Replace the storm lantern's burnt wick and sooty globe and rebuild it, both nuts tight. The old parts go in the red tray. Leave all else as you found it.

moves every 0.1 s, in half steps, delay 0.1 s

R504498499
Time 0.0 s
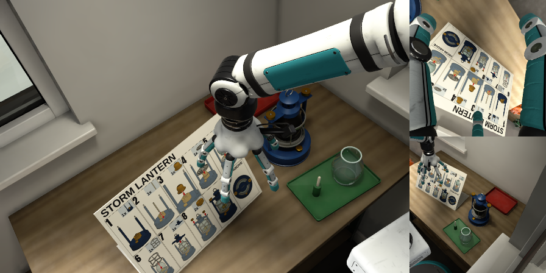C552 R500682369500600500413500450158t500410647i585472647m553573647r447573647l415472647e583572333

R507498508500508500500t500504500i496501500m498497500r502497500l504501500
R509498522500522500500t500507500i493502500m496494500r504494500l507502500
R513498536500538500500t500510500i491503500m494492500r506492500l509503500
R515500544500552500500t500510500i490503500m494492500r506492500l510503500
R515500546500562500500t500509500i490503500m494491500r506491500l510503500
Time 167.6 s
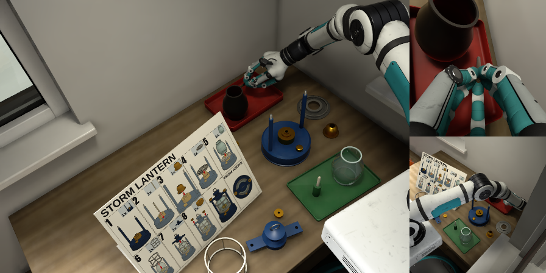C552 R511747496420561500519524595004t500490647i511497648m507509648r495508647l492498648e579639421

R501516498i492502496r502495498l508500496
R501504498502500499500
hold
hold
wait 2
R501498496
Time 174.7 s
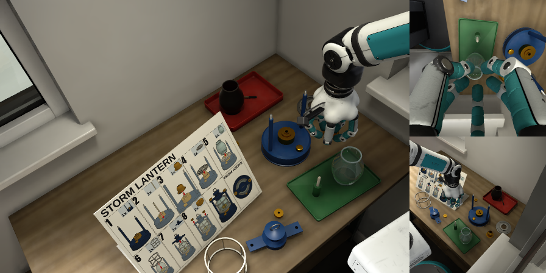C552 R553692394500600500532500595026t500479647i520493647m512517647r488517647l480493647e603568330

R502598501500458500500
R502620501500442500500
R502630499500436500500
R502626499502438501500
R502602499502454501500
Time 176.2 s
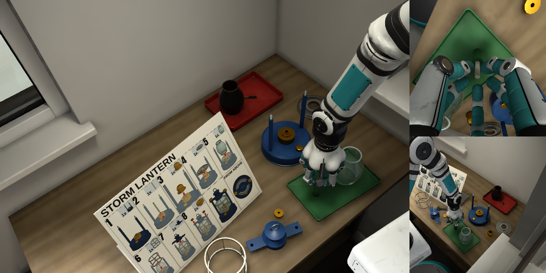C552 R553741394500600499467500594026t500479647i520493647m512517647r488517647l480493647e577584364

hold
hold
Rt500502500i498501500m499498500r501499500l502501500
Rt500505500i495502500m497495500r503496500l505502500
Rt500505500
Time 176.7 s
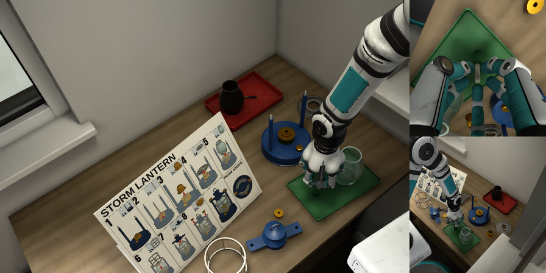C552 R553743394500600500467500594025t500479647i519493647m512517647r488517647l481494647e576585365

Rt500505500i494502500m496495500r503496500l506502500
Rt500505500i494502500m496495500r503496500l506502500
Rt500505500i494502500m496495500r503496500l506502500
Rt500505500i494502499m496495499r503496500l506502499
Rt500505500i494502499m496494499r504495500l506502499
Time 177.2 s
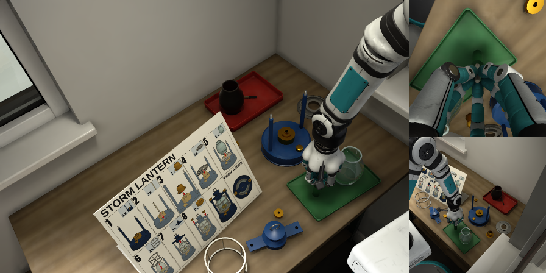C552 R553743394500600500467500594009t500487647i512496648m507510648r492511647l488496648e576585365

Rt500506499i492503501m495493501r504495499l508502501
Rt500501499i497501500m497495501r505493501l502501499
Rt500503498i495502496m497495496r505494500l505502496
Rt500505497i492502493m495493492r504495495l508503493
Rm496494493
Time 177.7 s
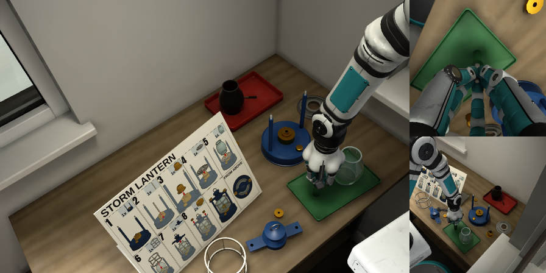C552 R553743394500600500467500594004t500489647i510497649m506507649r494508651l490496648e576585365

hold
Rt500504498i493503496r503495495l507502496
hold
hold
R502476499
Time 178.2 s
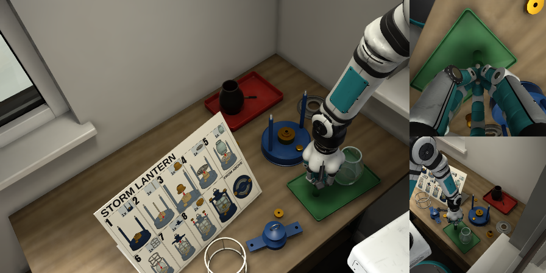C552 R553743394500600500467500594004t500490647i509497648m506508648r494509647l490497648e576585365

R502452499
R504422499
R502404501
R497408518500496500500
R488428539500490500500
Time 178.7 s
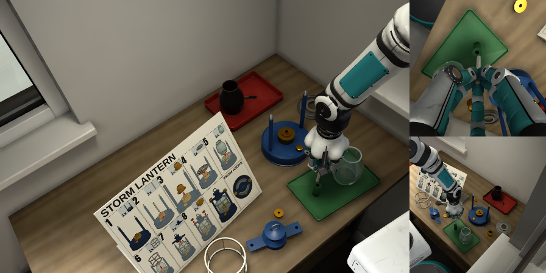C552 R553725394500600500466500594004t500490647i509497648m506508648r494509647l490497648e585577354

R475456572499484498500
R465478600500480500500
R460496612500478500500
R460506612500476500500
R463512609500478500500
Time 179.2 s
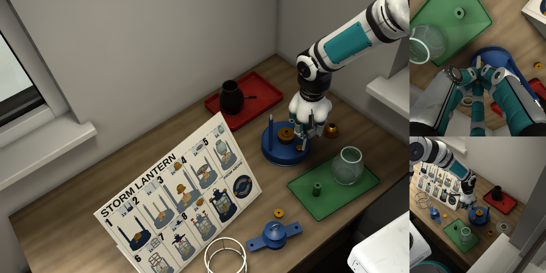C552 R544717418500600500451500587004t500490647i509497648m506508648r494509647l490497648e585579358

R465512602502480499500r503495497l508501496
R473510579502486501500
R482508553502492501500
R493504525
R498500507
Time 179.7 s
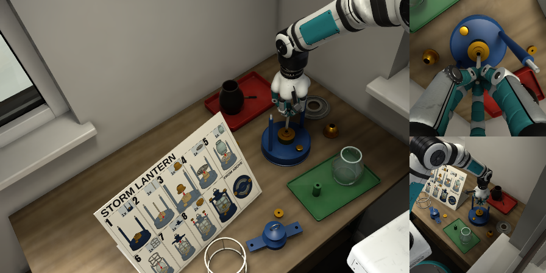C552 R537721440500600500439500579004t500490647i509497648m506508648r494509647l490497648e577590373

Ri492502495m496493496
hold
hold
R503502497497500497500
R503506495496500495500
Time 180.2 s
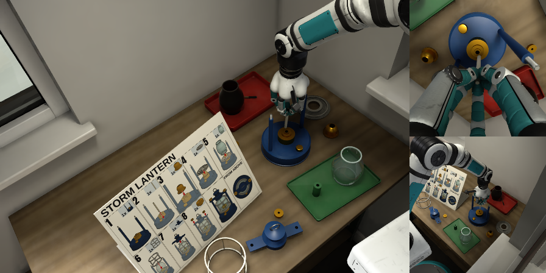C552 R536721440500600500439500579004t500490647i509497647m506508648r494509647l490497648e577591374

R501514498
R503522497499500498500r502495498
R504528499
R502534499
R502556499
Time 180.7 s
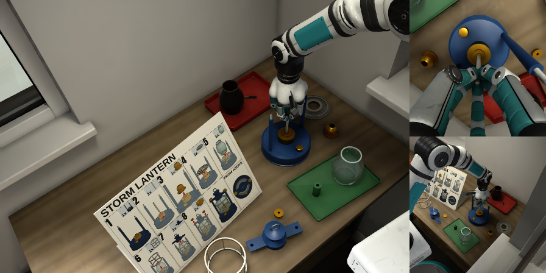C552 R536727439503600498439503579004t500490647i509497647m506508648r494509648l490497648e575594376

R502574499
R502570499
R502550499
R503524497
hold
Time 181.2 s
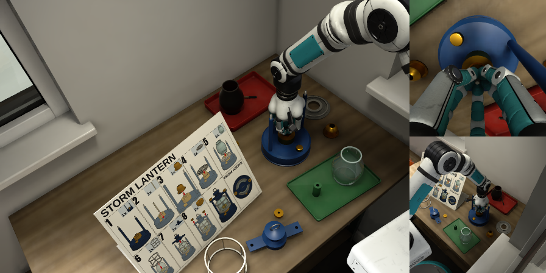C552 R536743439503600498439503579004t500490647i509497647m506508648r494509648l490497648e571603383

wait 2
Rt500502499i494501497m497494497r502496498l506501497
Rt500501500i498500499m499498499r501499499l502500499
Rt500499500i501500500m500501500r500501500l499500500
hold
Rt500499500i501500500m501501500r499501500l499500500
Rt500499500
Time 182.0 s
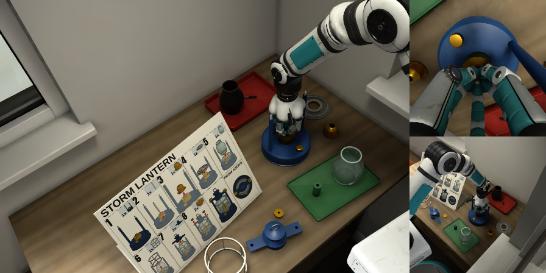C552 R536743439503600499439503579007t500489647i510497648m506510648r493510648l489497648e571603383

Rt500497500i503499500m502502500r498502500l497499500
Rt500494499i506498499m504505499r496505499l494497499
Ri506498499r497504499l495498499
Rt500496500m503503499r498503499
Ri502499500
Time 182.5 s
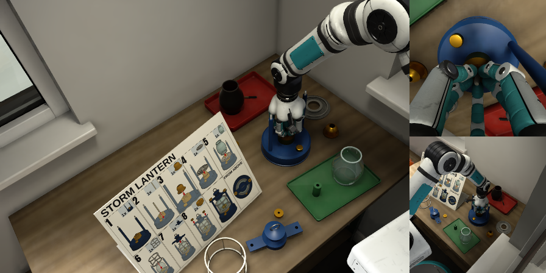C552 R536743439503600498439503579016t500484646i515496647m509513647r490513647l485495647e571604383

hold
R502494499t500499500i501499500m501501500r499501500l499500500
R502476499t500495500i505498500m503504500r497504500l496499500
R502450499t500492500i508497500m505507500r496506500l493498500
R504416499t500490500i510497500m506509500r494508500l490497500
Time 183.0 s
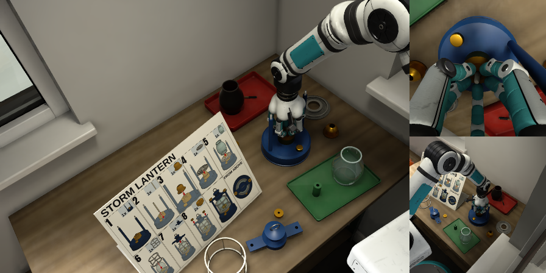C552 R536741439503600498439503579022t500481647i518494647m511515647r489515647l482494647e571602382

R504390499t500489500i511496500m507509500r493509500l489496500
R502382499t500491500i509497500m506508500r494508500l490497500
R506390500
R525410507m502503500
R550430515
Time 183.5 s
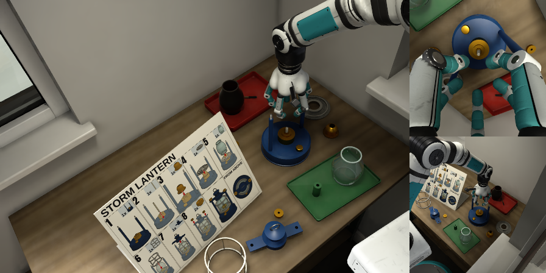C552 R537714439503600499439503579050t500467647i531490646m519527647r481526647l469490647e578589372

R582448524
R605462532501500502500
R614498533
R609538531
R585578527500500500500
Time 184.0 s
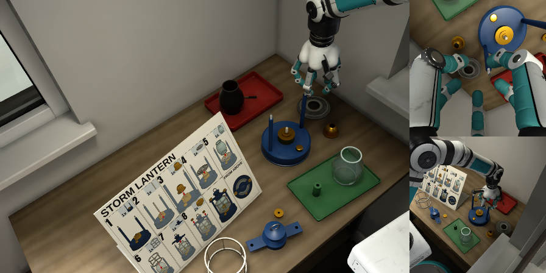C552 R555702445502600499439502579052t500466647i532490646m520528647r480527647l468490647e590583369

R559604518501500502500
R538620510
R526624505502500501500
R515620502
R508608500
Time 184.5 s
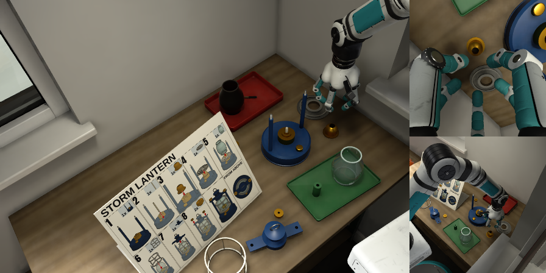C552 R574731451500600499439501579052t500466647i532490646m520528647r480527647l467490647e592594384

R504580499
R502548499
R501528498502500501500
R501520498
R501510498
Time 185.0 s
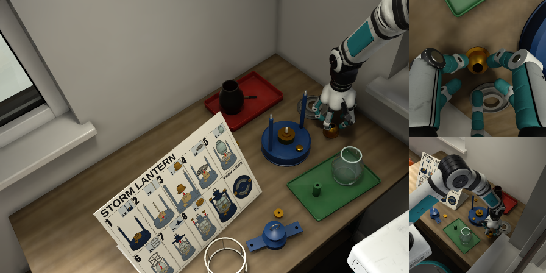C552 R575750451500600499439500579052t500466647i532490646m520528647r480527647l468490647e590605393

hold
hold
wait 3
R499498498
hold
hold
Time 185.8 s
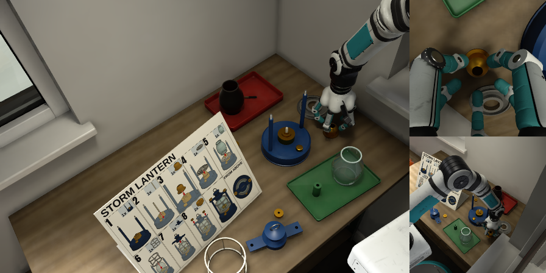C552 R575752451500600500439500579052t500466647i532490646m520528647r480527647l468490647e590606394

hold
R502522499
R502544499
R502548499
R502536499
R501520498
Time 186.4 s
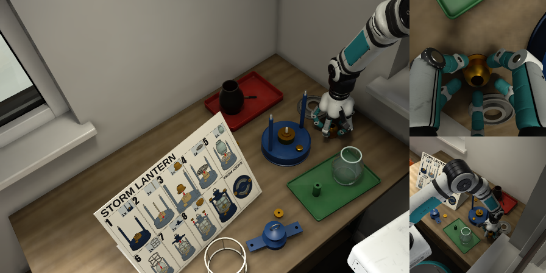C552 R575759451500600499439500579052t500466647i532490646m520528647r480527647l468490647e589611397

hold
hold
Rt500502500i499500500m499498500r501499500l503501500
Rt500506500i495501500m497496500r503496500l506502500
Rt500509500i492503500m495493500r505493500l509503500
Rt500511500i490504500m493491500r507491500l511503499
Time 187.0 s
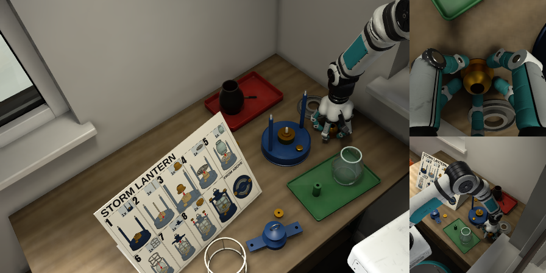C552 R575762451500600500439500579049t500468647i531490646m519526647r481526647l470490647e589613398

Rt500505500i495502500m497496500r503496500l506502499
Rt500501500i495502500m499499500r502498500
Rt500504497i495501497m497495497r503496497l505502497
Rt500507496i491503495m493491495r506492495l510503495
Rt500510495i487504493m491488493r508488493l514504493
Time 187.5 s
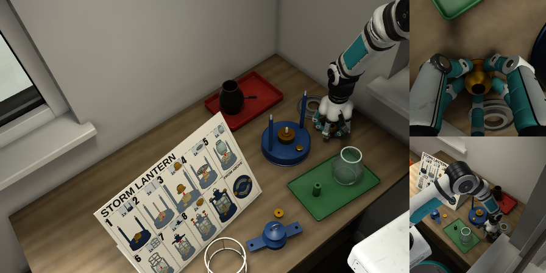C552 R575762451500600500439500579035t500475647i524492647m516521647r485521647l476493647e589613398

Ri488504494r508489494l513504494
hold
hold
R502474499
R501444496
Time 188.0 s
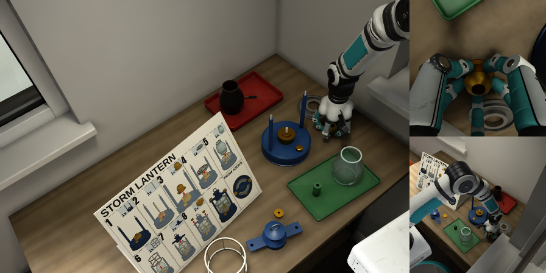C552 R575762451500600500439500579034t500476646i524493646m515521647r485520646l477493646e589613398

R497410484
R490388467
R480380452
R469384438
R456390436
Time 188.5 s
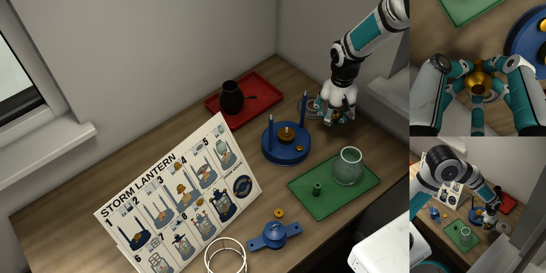C552 R572735443500600500439499579034t500476646i524493646m515521647r485520646l477493646e591595384

R441396440
R420408455
R402424477
R389458512
R392494538
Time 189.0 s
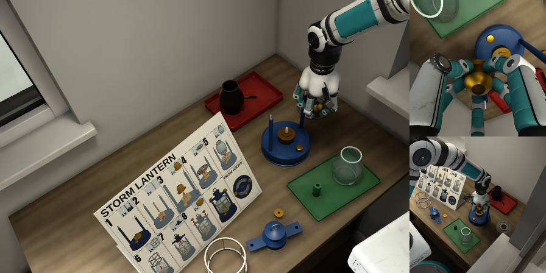C552 R551711432500600501439499579034t500476646i524493646m515521647r485520646l477493646e588581364

R424538539
R460574526
R486600510i488502494m493489494
R501608502
R504590499
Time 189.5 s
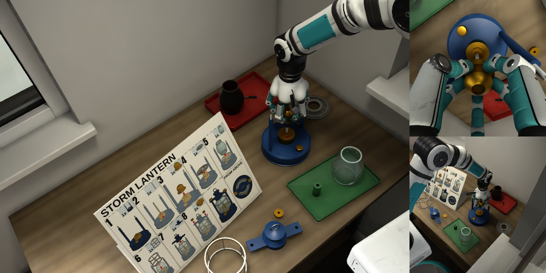C552 R536728440500600499439501579034t500476646i524492646m515520646r485520646l477493646e576593376

R504560499
R504528499
hold
hold
hold
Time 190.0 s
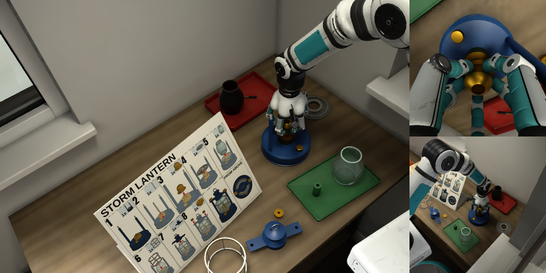C552 R536739440500600500439500579034t500476646i524492646m515520646r485520646l477493646e573600382

R502512499
R502526499
R502528499
R502522499
R502512499i488504495
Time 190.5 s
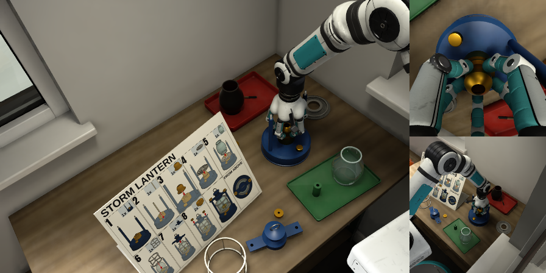C552 R536744440500600500439500579034t500476646i524492646m515520646r485520646l477493646e572603383

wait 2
Rt500507497i491503496m494492496r505492496l509502496
Rt500502499i497501499m498497499r502497499l503501499
Rt500499500i501500500m500501500r500501500l499500500
Rr500501500
Rt500499500i501500500m500501500r500501500l499500500
Rm501501500r499501500
Rt500497500i503499500m502502500r498502500l497499500
Rt500494500i506498500m504505500r496505500l494498500
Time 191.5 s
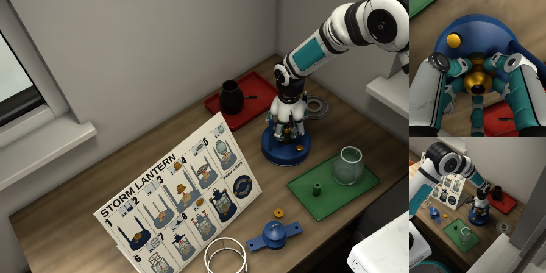C552 R536745440500600500439500579038t500473647i526492647m516522647r484522647l475492647e571604384

Ri505498500r496505500
Ri503499500m502503500r498503500
Rm500501500
hold
R504494499t500498500i502500500m500501500r499501500l499499500
R504476499t500495500i505498500m503504500r497504500l495498500
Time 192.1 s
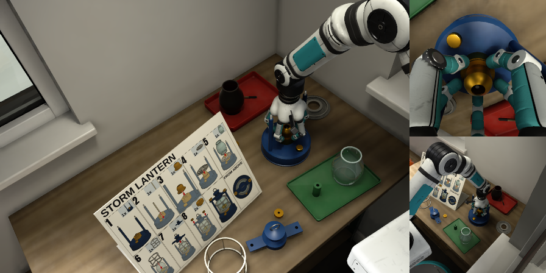C552 R536745440500600500439500579049t500468647i531490647m519526647r481526647l469490647e571604384

R502450499t500495500
R502418499
R503392497r499502500
R502378499i501500500
R501376502
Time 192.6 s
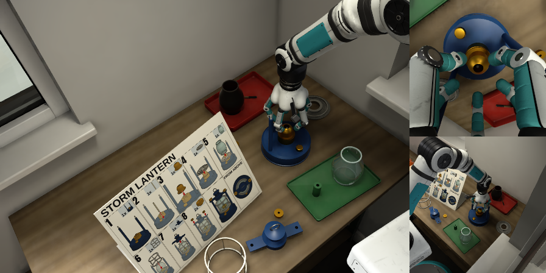C552 R536729440499600500439500579059t500462647i535488647m522530647r478530647l464488647e575595377

R497386520
R494400543
R495430576
R503464601
R521510608
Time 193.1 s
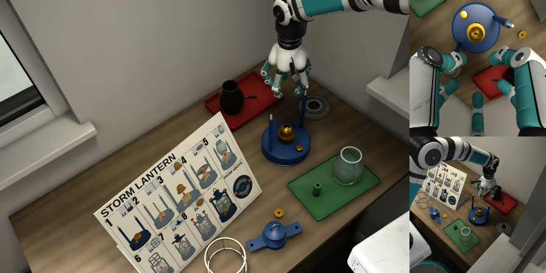C552 R535701449500600500439500579059t500462647i536488647m522530647r478531647l464488647e580588372

R537550598
R550578577
R555594559
R558604543
R560608533
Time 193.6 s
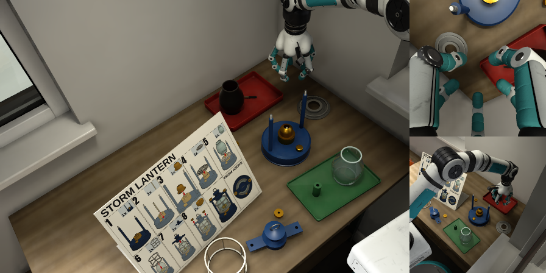C552 R544715473500600499439501579059t500462647i536488647m522530647r478531647l464488647e580605390

R561610524
R559610516
R555608511
R550600506
R538578503
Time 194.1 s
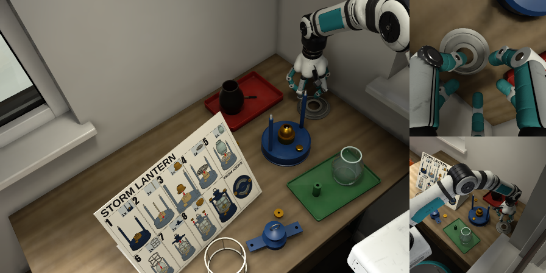C552 R560745480500600499439501579059t500462647i536488647m522530647r478531647l464488647e585622401

R525554499
R512526497502500499500
hold
hold
hold
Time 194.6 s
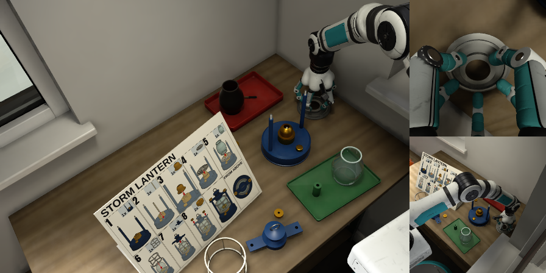C552 R566758480500600500439500579059t500462647i536488647m522530647r478531647l464488647e586629404

R502498499
R502508499
R501528498
R499532498
hold
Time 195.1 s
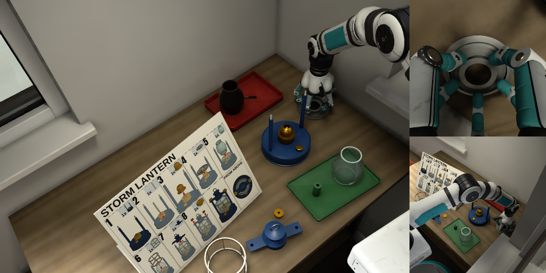C552 R566762480500600500439500579059t500462647i536488647m522530647r478531647l464488647e586631405

hold
R501500498m500501500l499500500
Rt500504500i497501500m498497500r502497500l503501500
Rt500505500i496501500m497496500r503496500l505502500
Rt500505500i496501500
Rt500500499i495502500m499500500r499500500l505502500
Rt500504498i496501498m497496498r503496498l505501498
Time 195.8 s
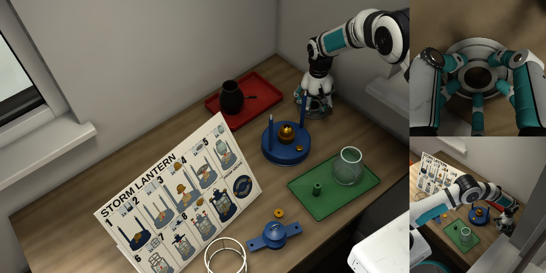C552 R566762480500600500439500579055t500465647i533489647m521529647r479529647l467489647e586633406

Rt500510496i488504495m492489495r508489495l512504495
Rt500516494i481506491m487482491r513482491l520506491
Rt500516494i479507491m486481491r514482491l521507491
hold
Ri480506491
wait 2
R501474498
R501442498
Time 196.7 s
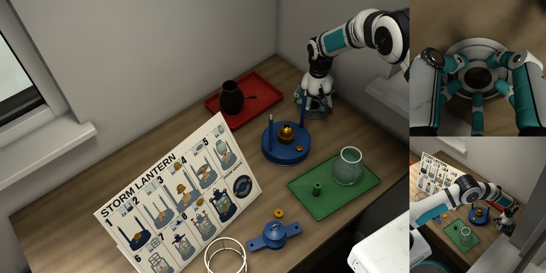C552 R566762480500600500439500579051t500466646i532490646m520527646r480527646l469490646e586633406

R499404498
R498380494
R495366489
R491366484
R484366475
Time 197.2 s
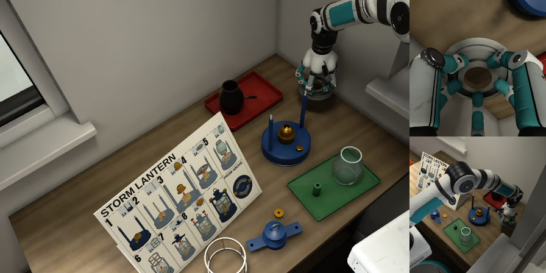C552 R565733478500600501439499579051t500466646i532490646m520527646r480527646l469490646e588615398

R478370467
R467378451
R456392434
R442420415
R430454402
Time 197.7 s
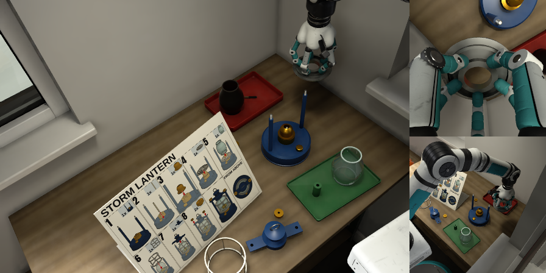C552 R555702466500600501439499579051t500466646i532490646m520527646r480527646l469490646e588594382

R426492397
R432520401m486483490l520506491
R448532421
R466530447
R484518473
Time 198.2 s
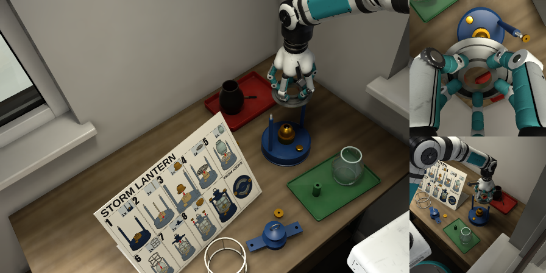C552 R538703441500600500439500579051t500466646i532490646m520527646r480527646l469490646e582585368

hold
hold
hold
hold
R502500499
R502506499
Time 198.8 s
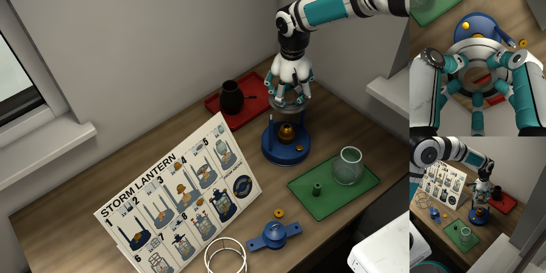C552 R536705440500600500439500579051t500466646i532490646m520527646r480527646l469490646e581585368

R502526499
R502552499
R502588501
R502612501
R504606499
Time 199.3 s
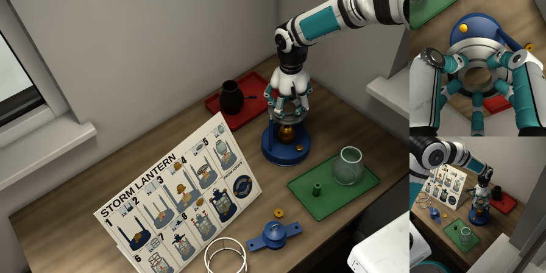C552 R536720440500600500439500579051t500466646i532490646m520527646r480527646l469490646e578590373

R504586499i480505492m486483490r515484491
R503558497
R503536497
R502526499
R502526499
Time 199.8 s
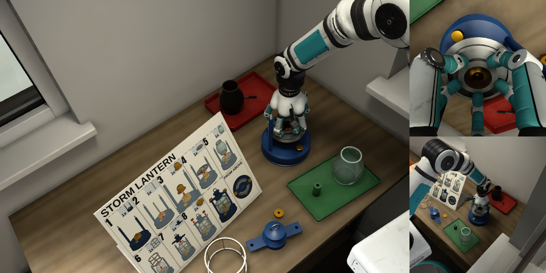C552 R536739440500600500439500579051t500466646i532489646m520527646r480527646l469490646e573600381

R502524499
R502520499
R502512499
hold
hold
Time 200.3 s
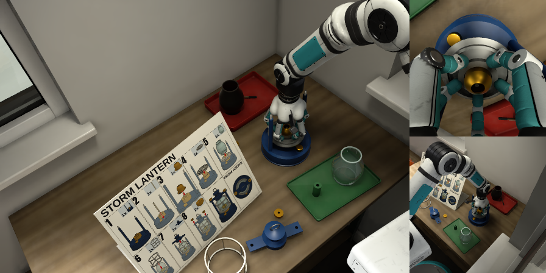C552 R536744440500600500439500579051t500466646i532489646m520527646r480527646l469490646e571604384

R504500499t500511496i485505494m488487493r511487494l516504494
Rt500504499i495502498m496496498r504496498l506502498
Rt500499500i500499500m500500501r500501500l499500500
Ri500499500m501500500
R502500499t500499500i500499500m500501500r499500500l499500500
Rt500499500i501500500m500501500r499500500l499500500
R502496499m500501500r500501500
R502474499t500495500i505499500m503504500r498504500l495498500
R502444499t500492500i508498500m505508500r496507500l492497500
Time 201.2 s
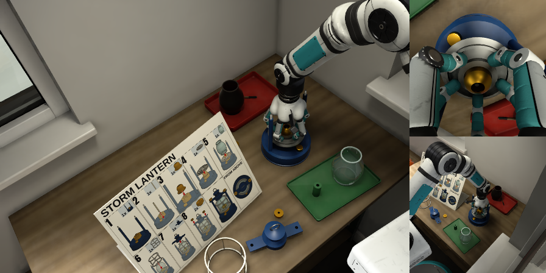C552 R536744440500600500439500579057t500463647i534489647m522529647r479529647l466489646e571604384

R503408497t500494500m504506500r496506500
R503382497
R504370499t500499500
R505378496r499500500
R522412483
